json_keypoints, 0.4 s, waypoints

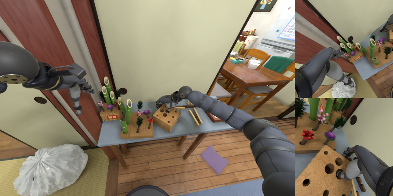R 602 -128 77, 0 0 -100, 65 76 0, 55, tips 15 12 124, 23 82 125, 6 81 125, -10 40 66, -22 39 60. L 437 238 332, 0 0 -100, -100 0 0, 96, tips 15 12 123, 21 -106 124, 4 -106 125, -13 -107 122, -28 -104 102. Camera 143 11 603, 74 -4 -67, -5 -100 1
{"right": {"points": [601.7, -128.4, 197.3, 578.0, -156.7, 77.2, 626.2, -99.9, 77.4], "thumb": [15.0, 11.9, 124.3], "index": [23.4, 81.5, 125.0], "middle": [6.3, 81.3, 125.4], "ring": [-10.1, 39.7, 66.4], "little": [-21.6, 38.9, 59.6]}, "left": {"points": [436.3, 238.0, 452.2, 378.8, 238.4, 331.9, 494.8, 238.4, 332.4], "thumb": [15.1, 12.0, 123.1], "index": [21.1, -105.7, 124.2], "middle": [4.0, -106.2, 125.3], "ring": [-12.5, -106.9, 121.5], "little": [-28.1, -104.4, 102.2]}}

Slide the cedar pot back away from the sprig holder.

{"right": {"points": [601.7, -128.3, 197.4, 587.1, -145.9, 77.4, 617.2, -110.5, 77.5], "thumb": [16.1, 32.4, 120.9], "index": [23.1, 67.0, 123.8], "middle": [6.3, 68.4, 122.7], "ring": [-10.0, 40.2, 63.9], "little": [-20.6, 38.9, 57.6]}, "left": {"points": [436.4, 238.1, 452.1, 378.9, 238.6, 331.8, 494.9, 238.6, 332.4]}}
